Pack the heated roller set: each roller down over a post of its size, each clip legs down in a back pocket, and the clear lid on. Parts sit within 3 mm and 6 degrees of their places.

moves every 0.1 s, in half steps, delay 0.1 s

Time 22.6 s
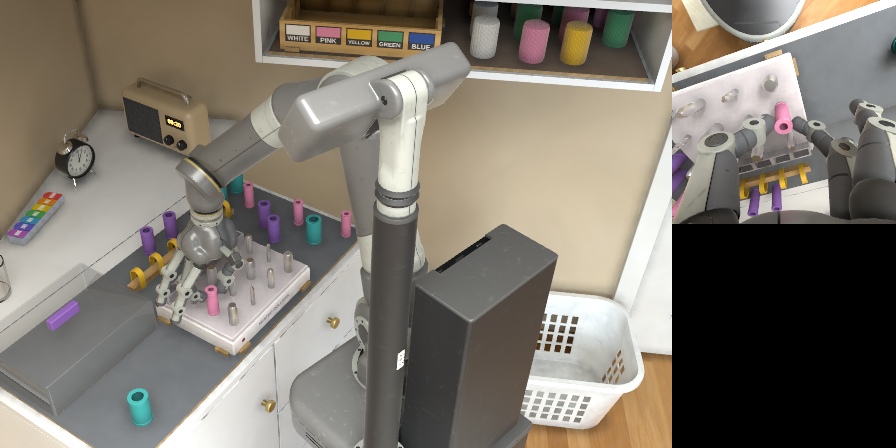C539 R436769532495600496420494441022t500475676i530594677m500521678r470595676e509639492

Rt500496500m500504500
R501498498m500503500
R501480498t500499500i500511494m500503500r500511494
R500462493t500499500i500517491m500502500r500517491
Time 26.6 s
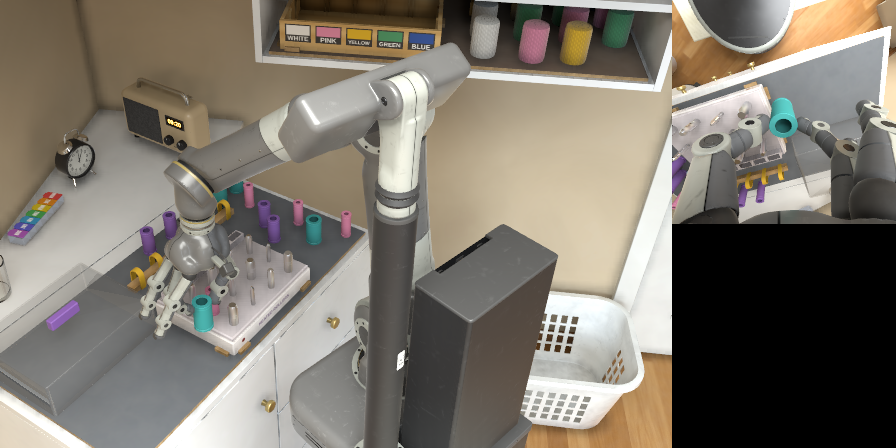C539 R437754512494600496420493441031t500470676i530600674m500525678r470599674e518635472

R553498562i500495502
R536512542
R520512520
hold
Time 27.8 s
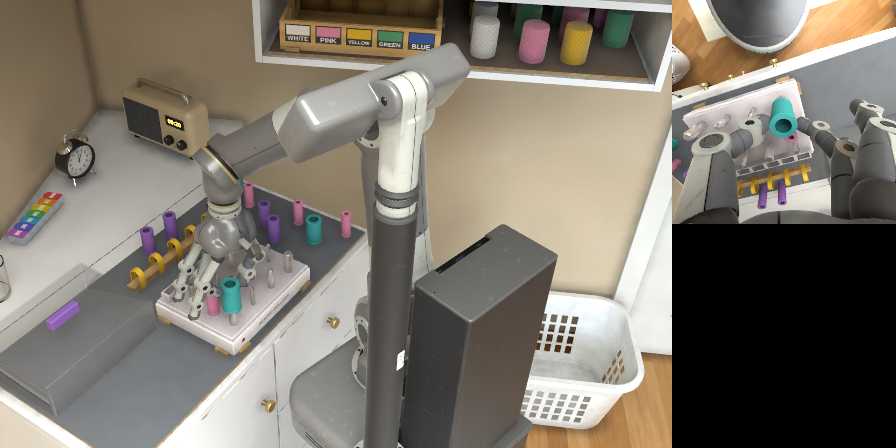C539 R447761525497600496420496441031t500470676i530594676m500525678r470595676e517636477

R502544497t500508498m500488497
R502534497t500503499m500496499
R501520498t500499500m500501500
R503508500t500498500m500502500
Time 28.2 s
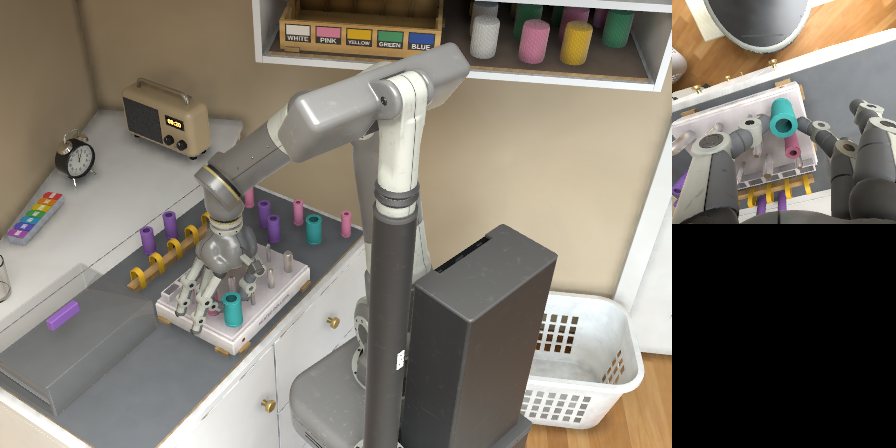C539 R447769525497600497420496441034t500470676i530594676m500527678r470595676e514636482

Rt500496500m500503500
Rt500496500m500503500
R502498497
R502482497i500514493m500503500r500514493
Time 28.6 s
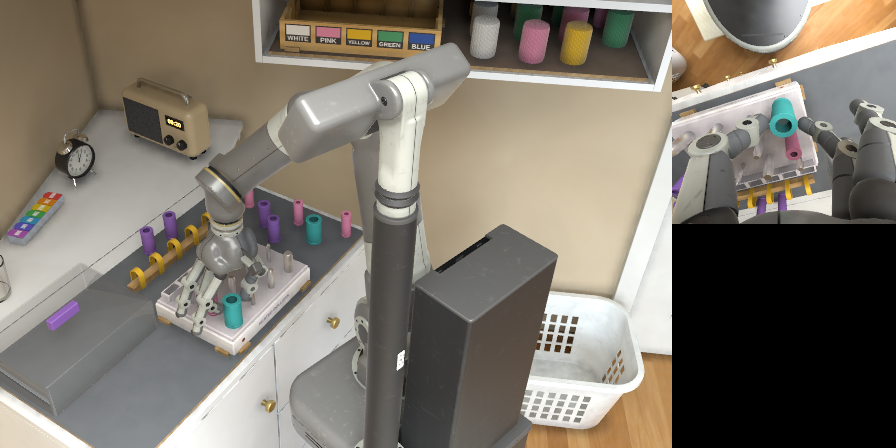C539 R447769525497600497420496441040t500466676i530594676m500530678r470595676e514636482

R503464502i500517491r500520489
R517454528i500517490m500502500r500522486
R533458557502500501500t500498500i500516489m500503500r500515489
R545472583503500502500i500513490r500511492
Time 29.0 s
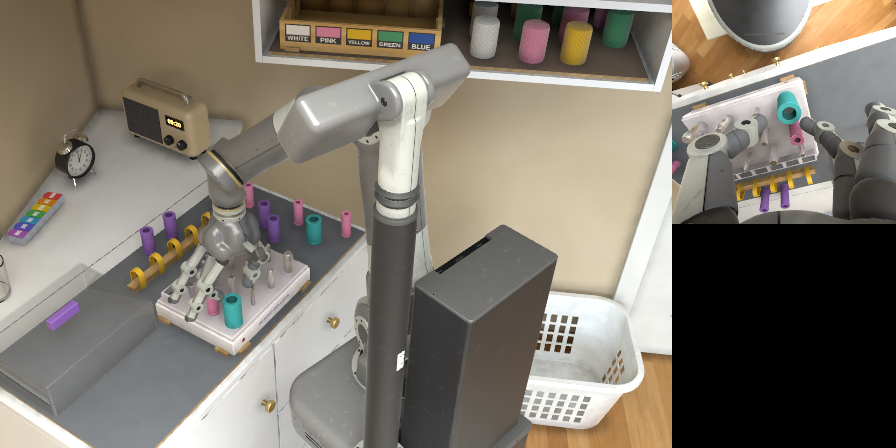C539 R450760531496600497420495440044t500465676i530614665m500533678r470617663e518636477

R554484598506500505500i500510492
R558496606508502506500r500504497
R560502607508502506500
R560506607508500506500
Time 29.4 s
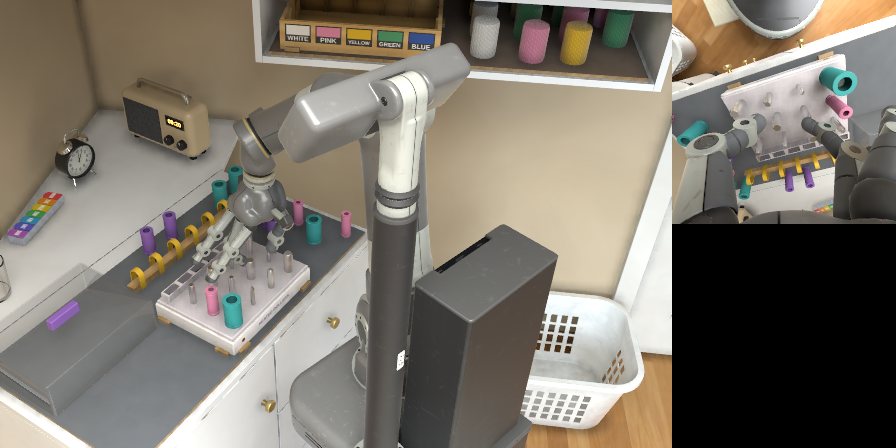C539 R462758554492600502420494441047t500463676i530624658m500535678r470625657e519636482

R560510607508500506500i500501499
R559514604511500506500
R558520603511500506500
R556524602510500507500
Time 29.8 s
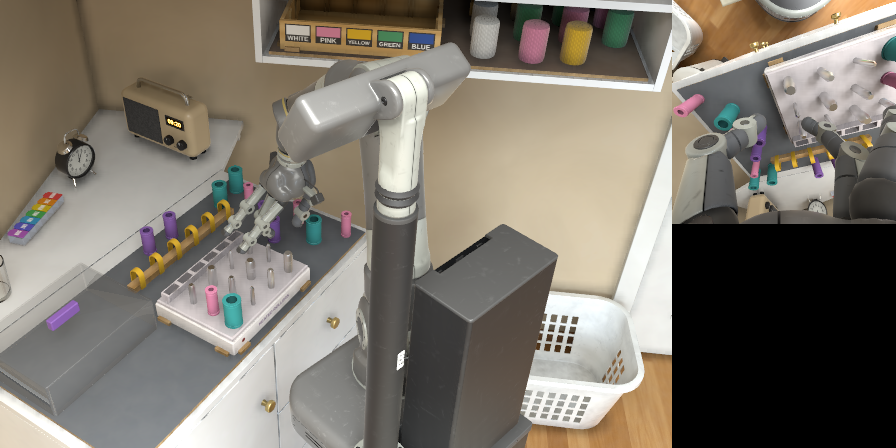C539 R475761578487599508420494440047t500463676i530625657m500535678r470625657e519638494

R556530602510500507500
R552538594508500506500
R543544579
R528544553504502501500e508534573
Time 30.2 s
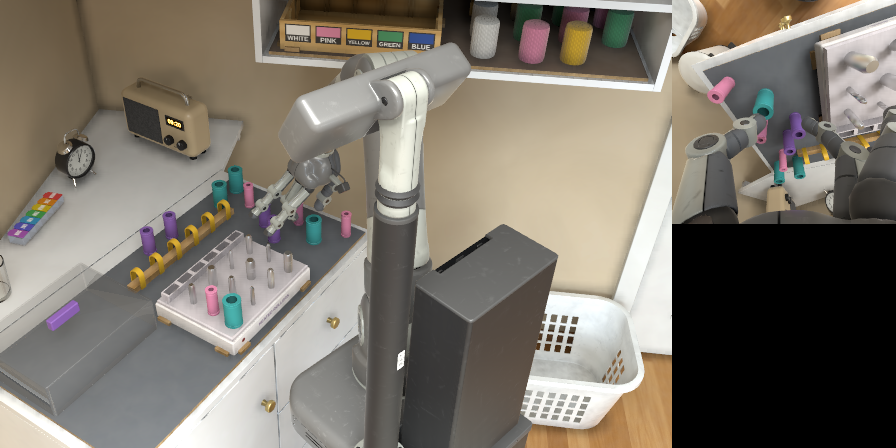C539 R486768599483598511421493440047t500463676i530625657m500535678r470625657e522644511

R514542528504502501500e504528555
R506524509
hold
R501502496
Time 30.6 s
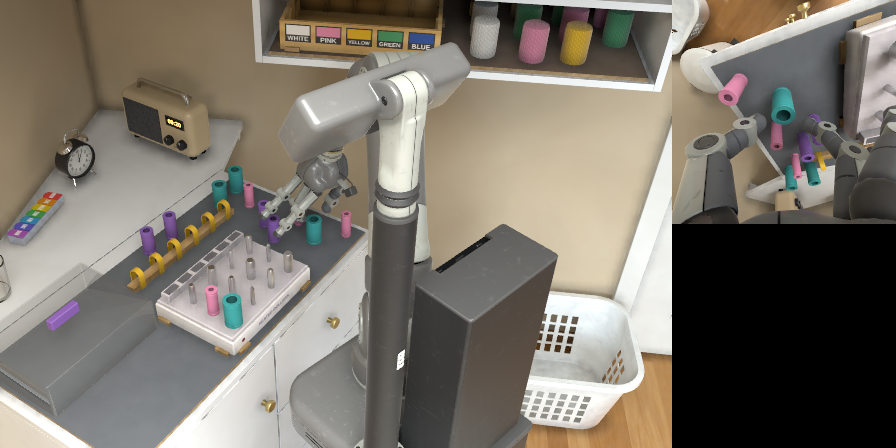C539 R488774604483598513420494440047t500463676i530625657m500535678r470625657e523647516

hold
hold
hold
R498508499
R496518502t500504500m500495500
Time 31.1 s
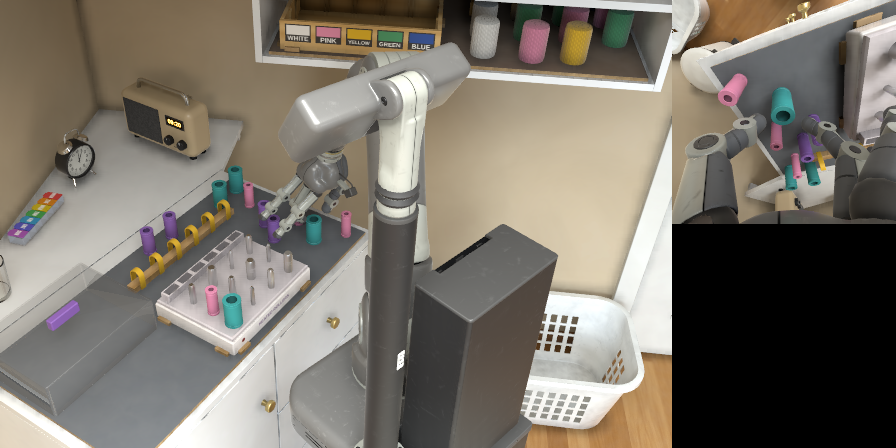C539 R488774604483598513420494440047t500463676i530625657m500535678r470625657e523647516

R499526502t500510500
R500528500t500505500m500495500
R501524498t500505500m500495500
R501516498t500504500m500495500
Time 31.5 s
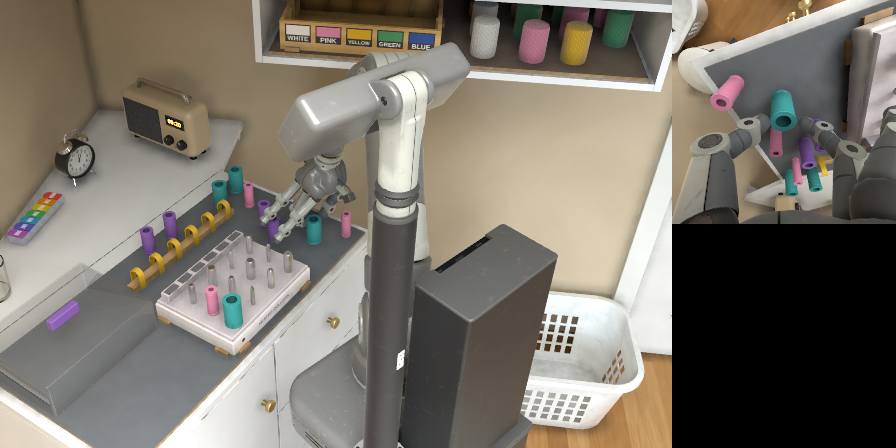C539 R487780604483598513420494440036t500469676i530625657m500529678r470625657e523649520

Rt500503499i500499501m500495498
R502500497t500507498i500494505m500490497r500496503
R502486497t500510497i500493506m500485495r500492507
R501468496t500510497i500492506r500492506
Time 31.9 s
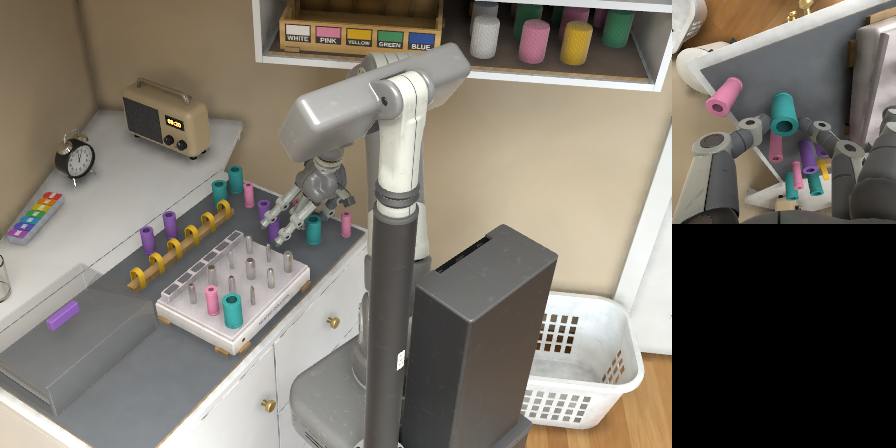C539 R487780604483598513420494440032t500471676i530622659m500527678r470622660e523649519

R496446482t500511497i500492506m500484495r500492506
R489432464i500492506r500492506
R483424440i500492505r500492505
R475424416i500492505r500492505
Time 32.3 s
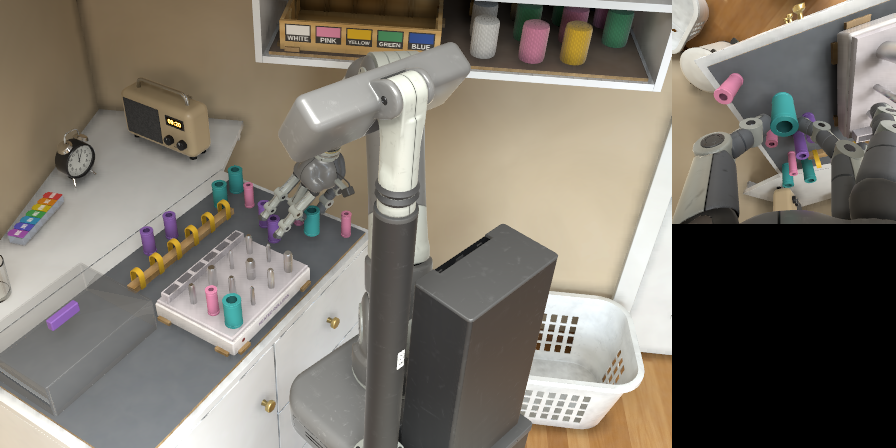C539 R486768599483598514420494440031t500472675i530612667m500526678r470612667e523642506

R470434403i500492505r500492505
R467448398i500492505r500492505
R468464399i500492504r500493504
R471478406i500493504r500496502
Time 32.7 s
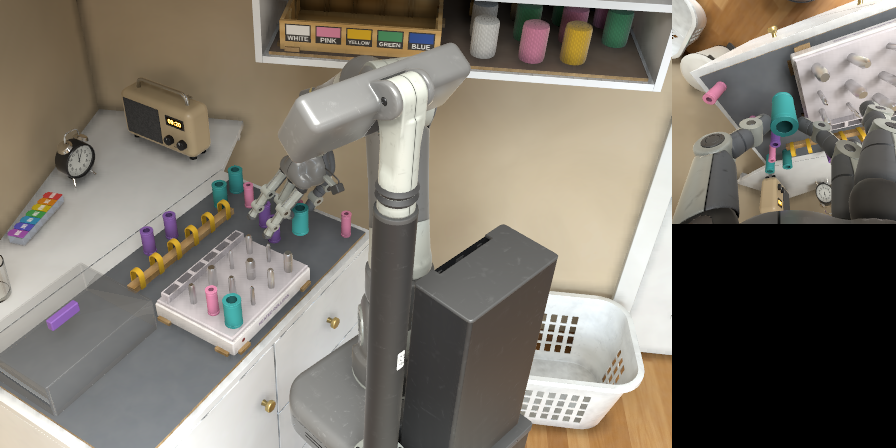C539 R478754578483597514420495440031t500472675i530602673m500526678r470602673e522636483

R479500427i500494503r500498501
R487516453r500498501
R494516478
hold
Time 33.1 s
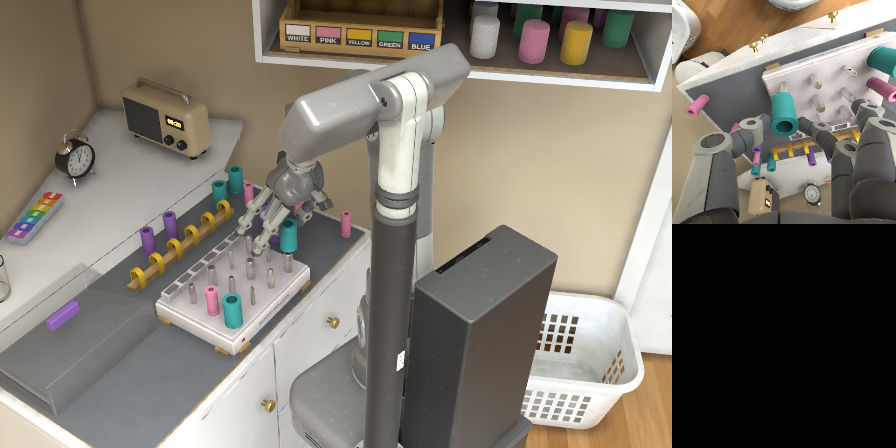C539 R474754565483598514420495440031t500472675i530596676m500526678r470599675e522635475

hold
hold
R503504500
R504510501
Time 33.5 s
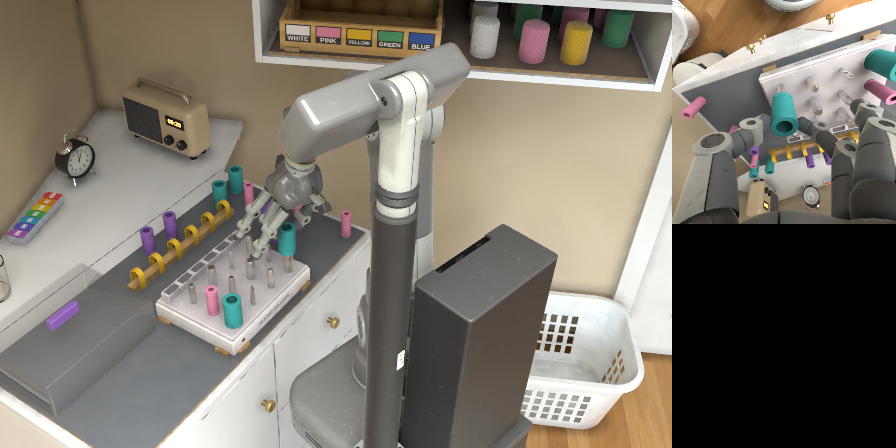C539 R474755564483598513420494440031t500472675i530595676m500526678r470598675e522635476

R504522501
R503534500
R501542498
R502546497
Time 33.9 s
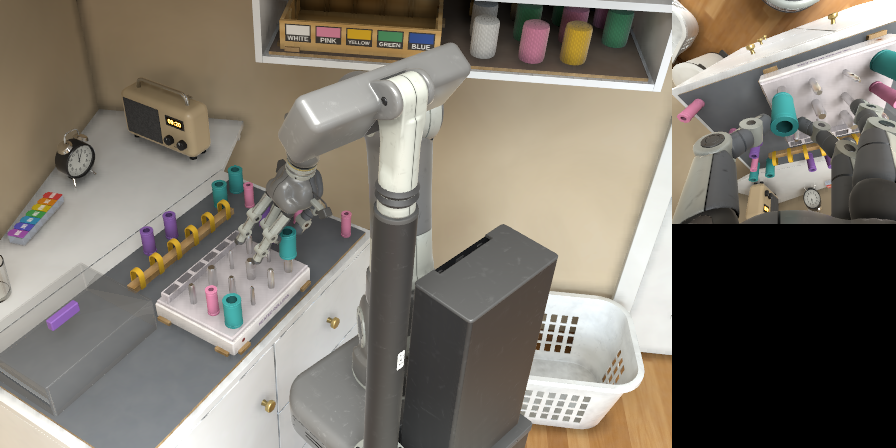C539 R474759565483598513420494440031t500472675i530595676m500526678r470598675e522636479

R502540497
R501530498t500508498m500488497r500499500
R502518497t500503499m500496499
R504508498t500499500m500501500r500501500
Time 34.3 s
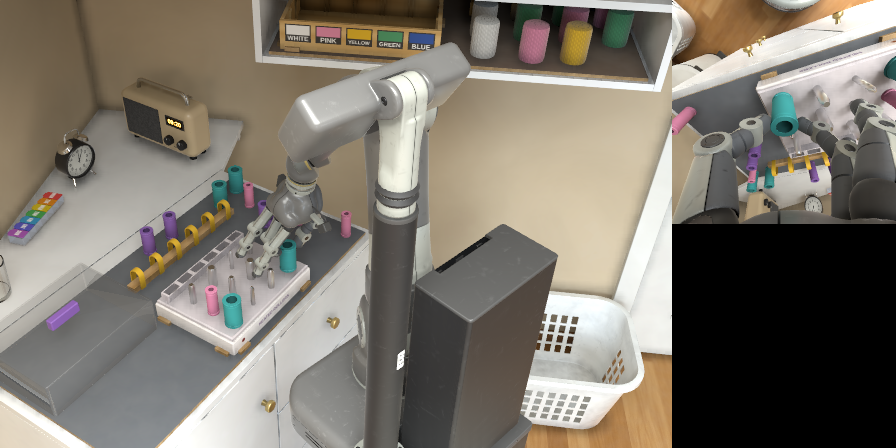C539 R474768565483598513420494440031t500472675i530595676m500527678r470597676e521636485

R504504498t500498500m500502500r500501500
Rt500497500m500503500
Rt500496500m500503500
R501498498t500495500i500514492m500503500r500513492
